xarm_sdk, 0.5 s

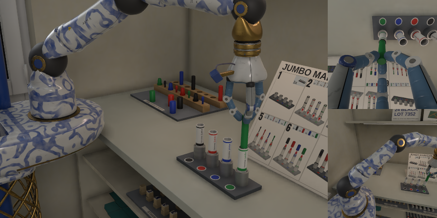R 346 -537 193, 3 -1 -100, 53 85 1, 11, tips 0 -14 146, 11 6 146, -12 7 146. Base. Camera -291 -1139 522, 52 78 -34, 83 -56 -1
arm.set_servo_cartesian([345.9, -536.9, 192.9, 179.6, 2.0, 147.9])
arm.set_gripper_position(67)
arm.move_thumb(0.0, -14.5, 146.0)
arm.move_index(10.6, 6.1, 146.1)
arm.move_middle(-12.3, 6.8, 146.2)
base.move(0.0, 0.0, 0.0)

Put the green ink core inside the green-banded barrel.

arm.set_servo_cartesian([347.0, -537.2, 146.4, 179.7, 2.1, 147.9])
arm.set_gripper_position(0)
arm.move_thumb(0.0, -4.0, 140.6)
arm.move_index(-2.9, -1.8, 137.9)
arm.move_middle(0.1, -1.8, 139.0)
base.move(0.2, -0.1, 0.0)
